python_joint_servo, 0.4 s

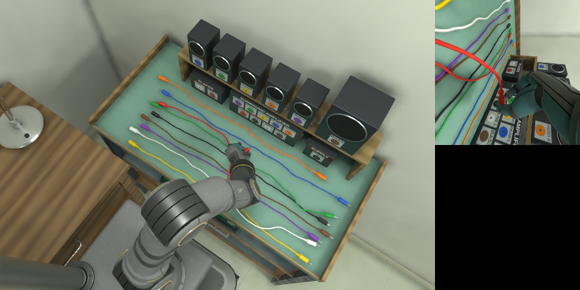R joints 14 19 -3 135 -70 -44 -26, 474 -5 90, 67 -14 -73, 26 97 5, 3, tips 12 28 105, 13 48 106, 6 38 53. Torso joints 588. Base. Camera 111 -148 1062, 32 21 -92, 56 -83 0
arm.servo_j([0.250, 0.331, -0.051, 2.364, -1.224, -0.774, -0.448])
arm.gripper.move(0.003)
arm.move_thumb(0.012, 0.028, 0.105)
arm.move_index(0.013, 0.048, 0.106)
arm.move_middle(0.006, 0.038, 0.053)
torso.move(0.588)
base.move(0.000, 0.000, 0.000)

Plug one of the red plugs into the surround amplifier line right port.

arm.servo_j([0.154, 0.625, 0.027, 2.005, -1.423, -0.788, -0.338])
arm.gripper.move(0.000)
arm.move_thumb(0.014, 0.041, 0.101)
arm.move_index(0.015, 0.036, 0.102)
arm.move_middle(0.006, 0.037, 0.054)
